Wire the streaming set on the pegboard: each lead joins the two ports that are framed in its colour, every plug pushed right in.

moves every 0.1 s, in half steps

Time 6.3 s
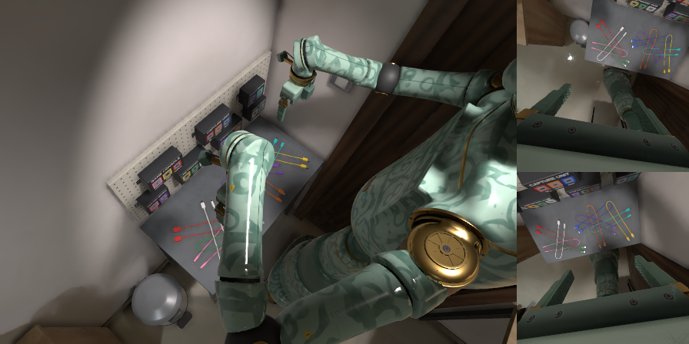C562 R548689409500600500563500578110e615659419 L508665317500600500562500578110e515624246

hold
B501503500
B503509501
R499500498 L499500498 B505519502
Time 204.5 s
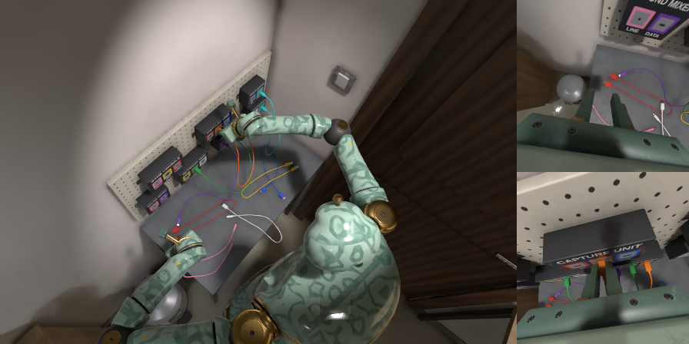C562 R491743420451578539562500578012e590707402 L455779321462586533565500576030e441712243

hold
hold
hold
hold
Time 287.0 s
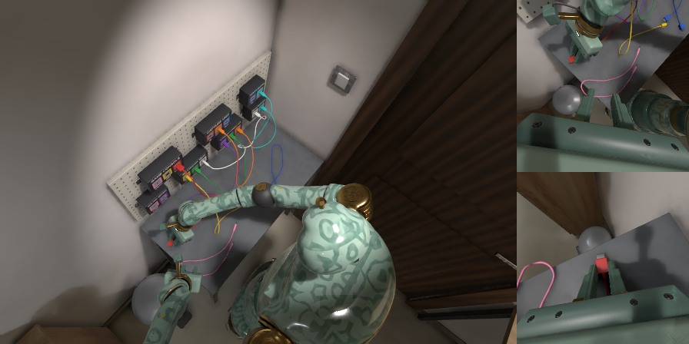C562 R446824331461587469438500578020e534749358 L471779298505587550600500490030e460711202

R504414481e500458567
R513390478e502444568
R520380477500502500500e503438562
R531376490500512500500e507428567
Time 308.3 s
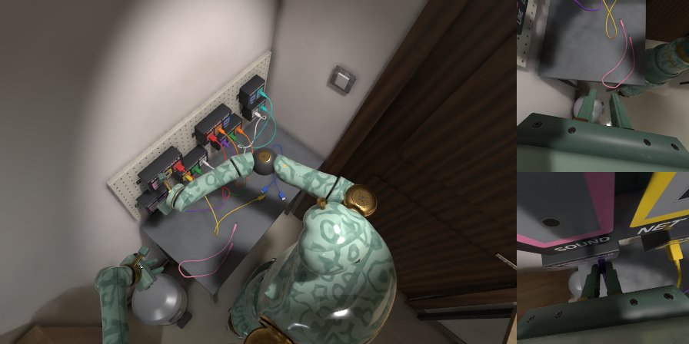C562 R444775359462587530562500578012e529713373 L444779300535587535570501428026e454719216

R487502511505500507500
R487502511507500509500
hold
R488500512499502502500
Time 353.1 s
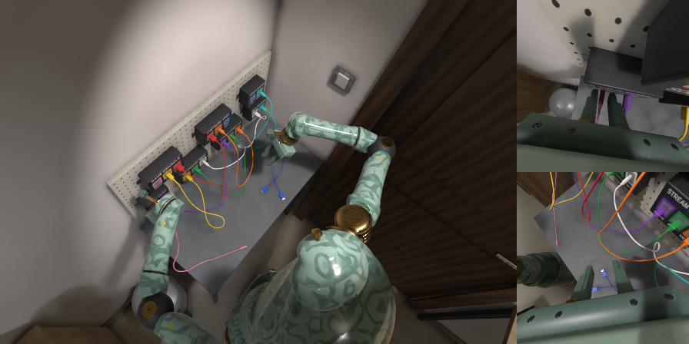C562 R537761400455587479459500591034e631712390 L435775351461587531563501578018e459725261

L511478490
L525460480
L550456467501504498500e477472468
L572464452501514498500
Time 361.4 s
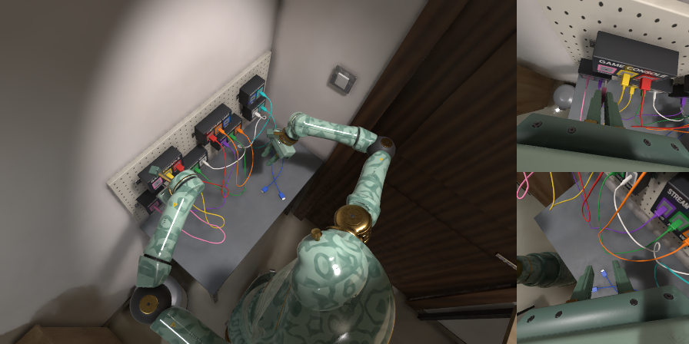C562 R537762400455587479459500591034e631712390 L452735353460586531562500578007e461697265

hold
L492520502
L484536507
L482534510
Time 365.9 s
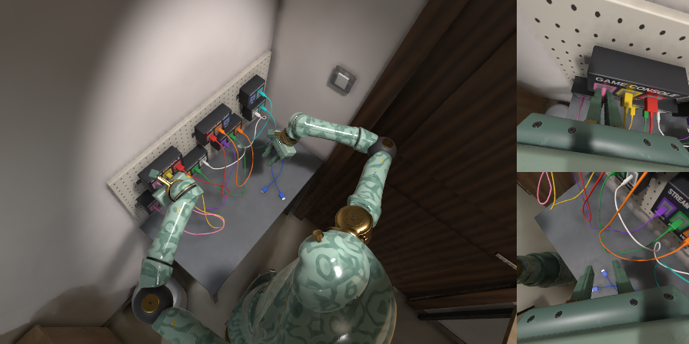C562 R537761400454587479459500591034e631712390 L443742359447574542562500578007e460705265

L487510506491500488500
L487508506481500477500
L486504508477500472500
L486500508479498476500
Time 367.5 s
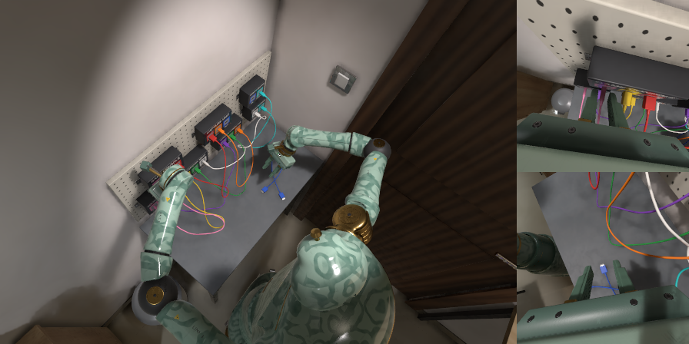C562 R542788399460586470440500580037e629717391 L444739358460586531562500578018e463702270

R519596495500474500500 L538456467500498500500
R516586496501480498500e472526509 L550462450
R511574497503488499500 L557466434498492499500
R505558499502492501500 L557472422498486499500e486444452
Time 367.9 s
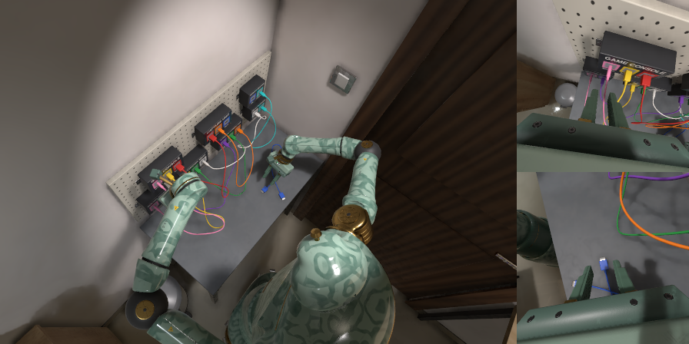C562 R545806398465586464429500571037e624723392 L455731347459586530559500581018e459695262

R504534498 L551486409498482499500e486446448
R500510500 L537504401498478499500
R500500500 L517524403499480497500
L501536415498484496500
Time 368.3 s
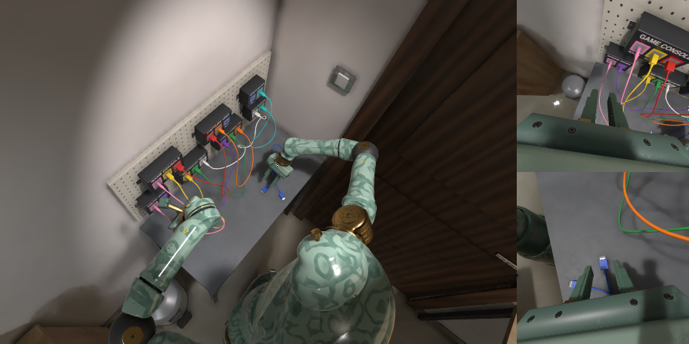C562 R546809398465586464429500570037e622725392 L462733327456586525548499588018e456686249

L493542429497488498500
L490536446
L495522469498496499500
hold
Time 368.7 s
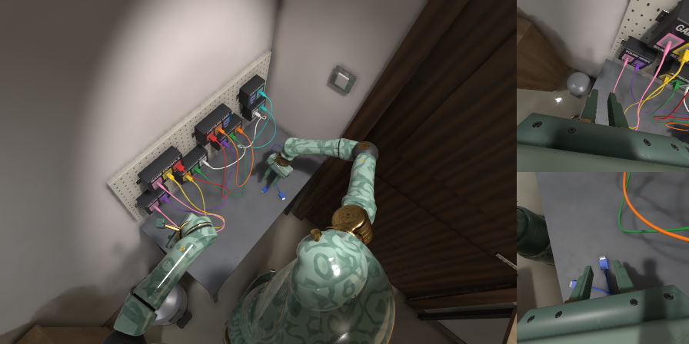C562 R546809398465586464429500570037e622725392 L460739317455587522543500590018e452688241

L501500498
hold
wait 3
L501498498
hold
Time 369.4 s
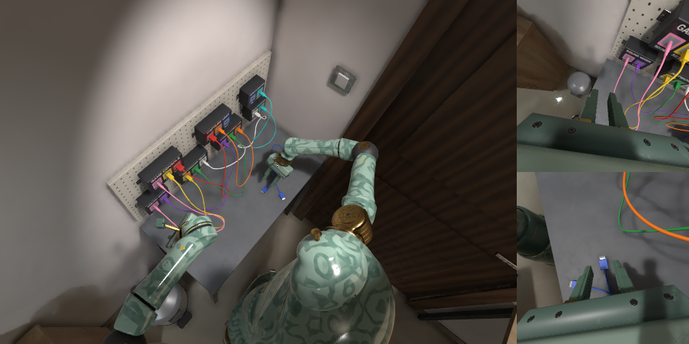C562 R546809398465586464429500570037e622725392 L460739317455587521543500590018e452687241

hold
hold
R511500493500476500500
R521500487500448500500
R528498484502430501500
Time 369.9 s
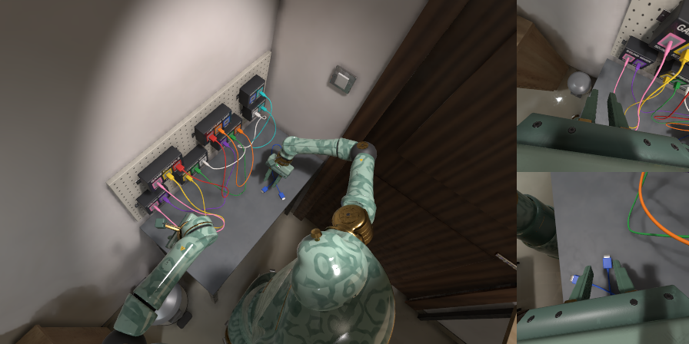C562 R548809397472586458417500555037e620726393 L460739317455587521543500590018e452687241

R533498482502418501500
R537500484500416500500
R539500486500416500500
R535500488501422498500
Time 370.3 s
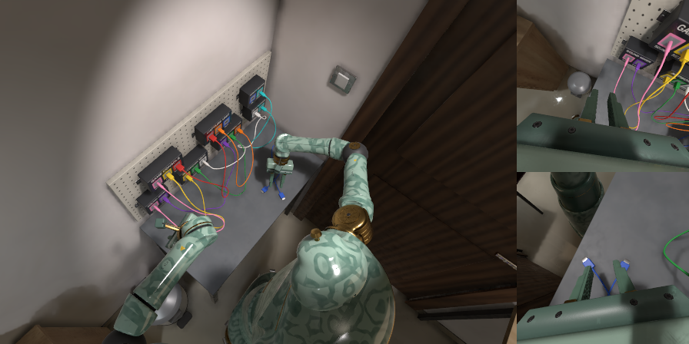C562 R556809394502586450400499495037e614729394 L460739317455587521543500590018e452687241

R528498491501434498500
R520498493500452500500
R514500496500468500500e489496503
hold
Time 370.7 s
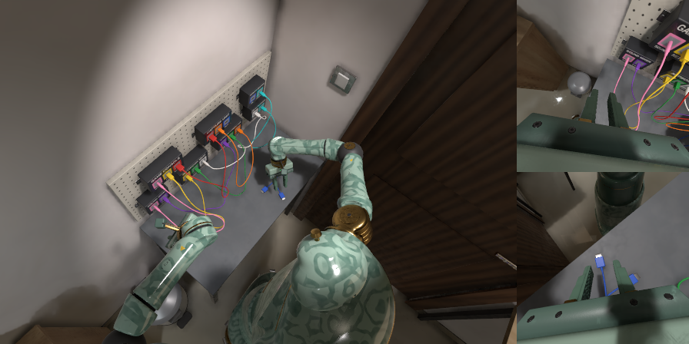C562 R561809392521587454409500458037e610730395 L460739317455587521543500590018e452687241

R503498499500496500500
hold
hold
R509526493500502500493
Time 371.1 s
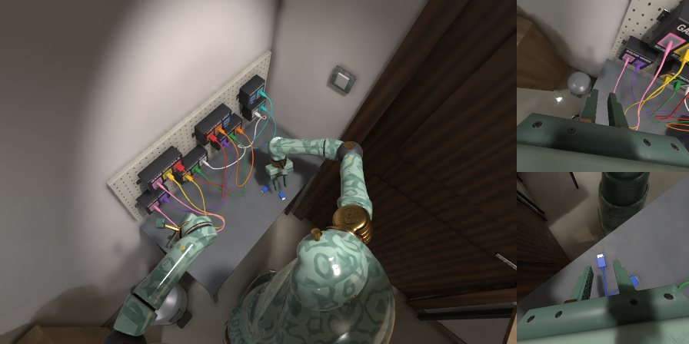C562 R561809392522586455410500456037e610730395 L460739317455587521543500590018e452687241

R516550489
R513548489
R509534493
R505528496
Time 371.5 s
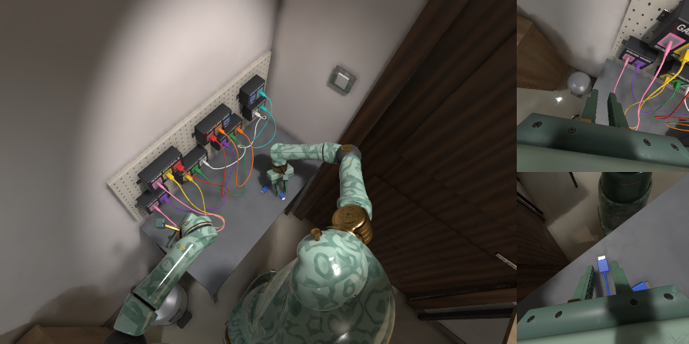C562 R564818390522586454410500457030e610734394 L460739317455587521543500590018e452687241

R501526498
R500524500
R500518500
R501512498
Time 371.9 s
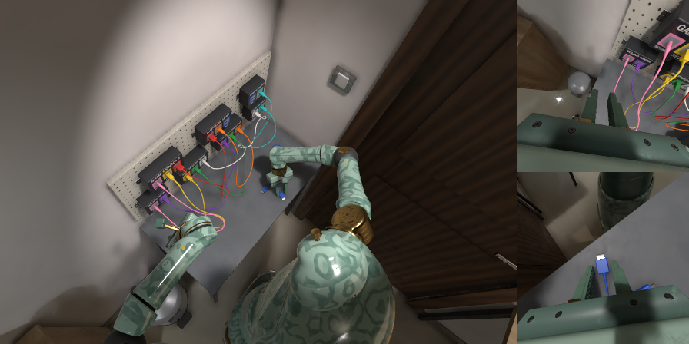C562 R564824390522586454410499456030e608737393 L460739317455587521543500590018e452687241

R501506498
R501508498 L500500500
R501508498500500500470
hold
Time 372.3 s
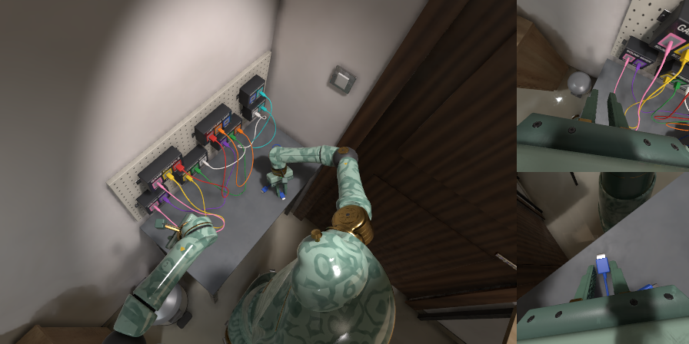C562 R565824391522586455410501457020e608737393 L460739317455587522543500590018e452687241

hold
hold
hold
hold
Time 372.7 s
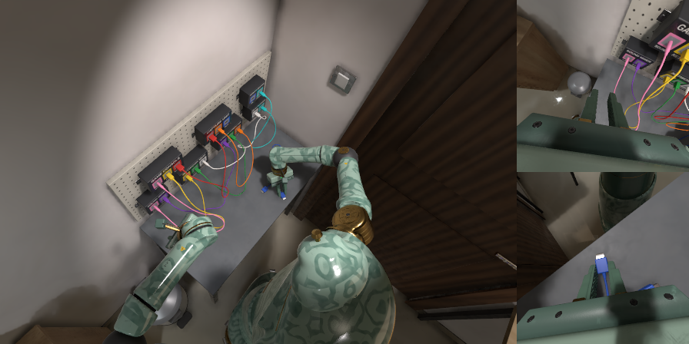C562 R565824391523586455410501456020e608737393 L460739317455587521543500590018e452687241

R494464499501506503500
R489420503501516503500
R490394513500538500500
R487390518497556501500
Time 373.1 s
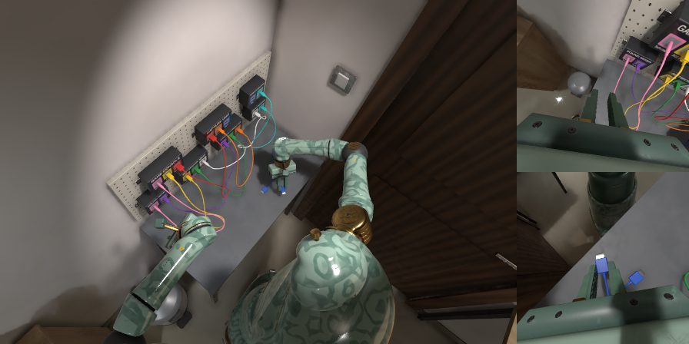C562 R562810392515587453405500470020e614729394 L460739317455587521543500590018e452687241

R483396525497564501500
R480404530497568498500
R478412534498568499500
R480420535499568502500
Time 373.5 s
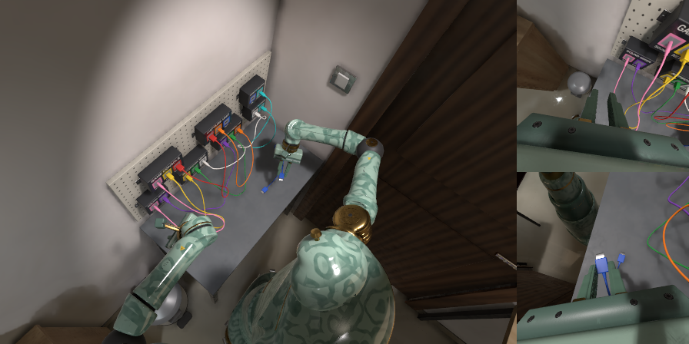C562 R558787399487587452404500526020e624719393 L460739317455587521543500590018e452687241

R482426536499568502500
R480428539497566501500
R478430541498566499500
R477434542500566500500
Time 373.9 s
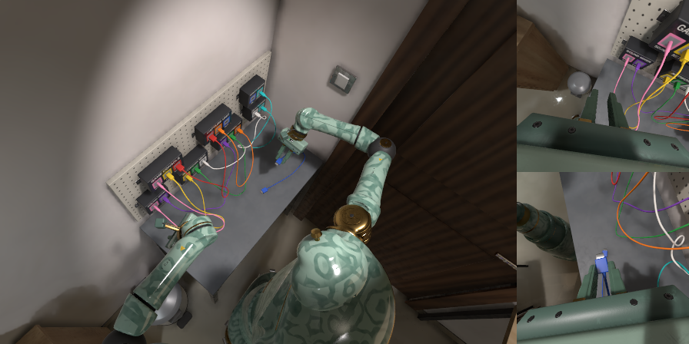C562 R553771408465587465429500570020e632713390 L460739317455587521543500590018e452687241

R478436545500566500500
R478438550500568500500
R479438552500568500500
R478438554499566502500
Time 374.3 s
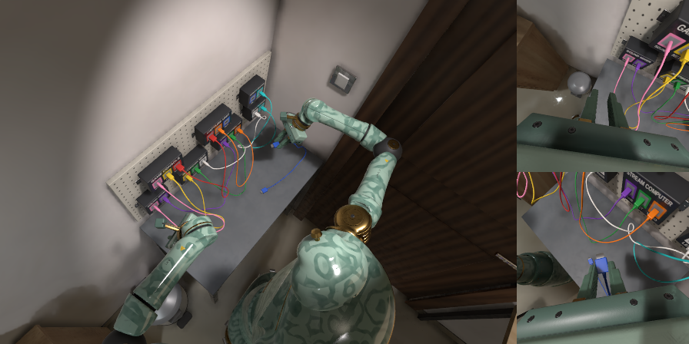C562 R548758420452587487473500596020e635710388 L460739317455587521543500590018e452687241

R478440557500566500500
R476442560500568500500
R472442567500568500500
R471440573500568500500
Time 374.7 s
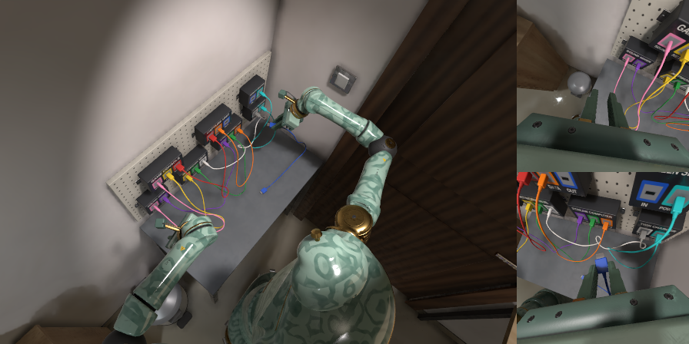C562 R542744434451587512524500597020e631711390 L460739317455587521543500590018e452687241

R465446579500566500500e436502530
R460454581500560500500e426498528
R456470571500546500500e423496525
R458488556500530500500
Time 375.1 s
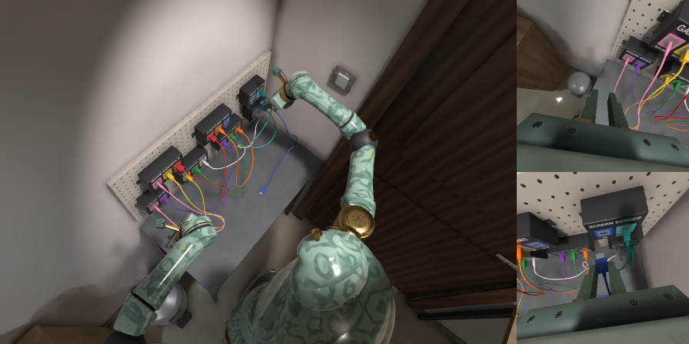C562 R534736450459587529559501581020e615711396 L460739317455587521543500590018e452687241

R475498531502514501500
R492500509
hold
R501500498
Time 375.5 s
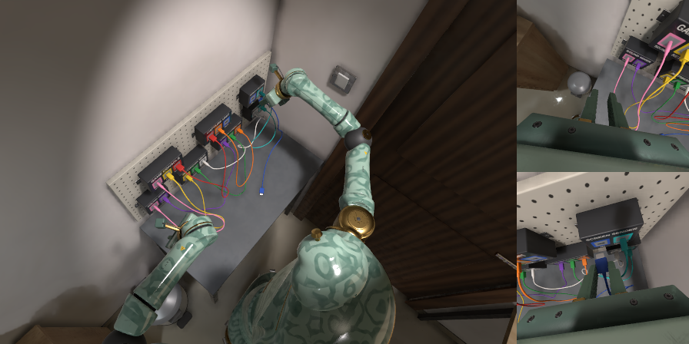C562 R532736453460586531562501578020e610711397 L460739317455587521543500590018e452687241

hold
hold
hold
hold
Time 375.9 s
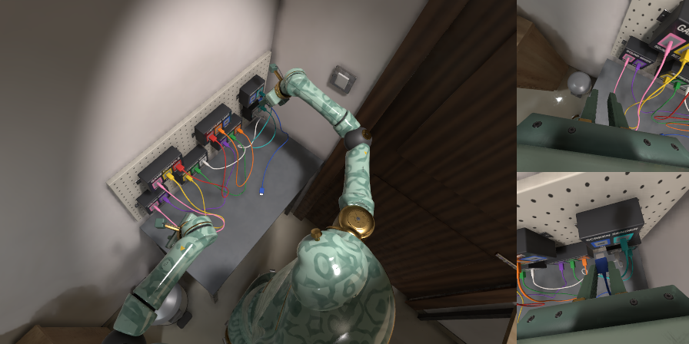C562 R531736453460586531562501578020e610711397 L460739317455587521543500590018e452687241

hold
hold
hold
R497518505
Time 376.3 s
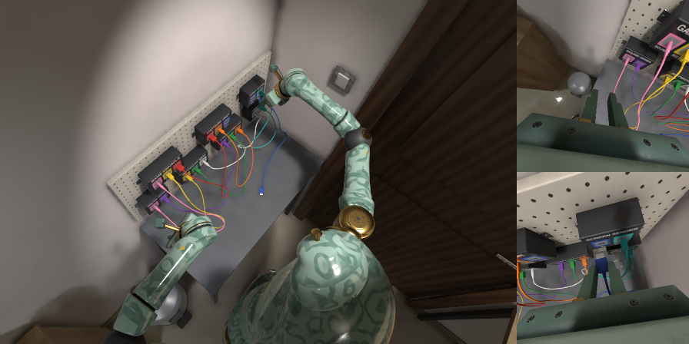C562 R531736453460586531562501578020e610711397 L460739317455587521543500590018e452687241

R491536511
R487534514
R486520513
R488508509
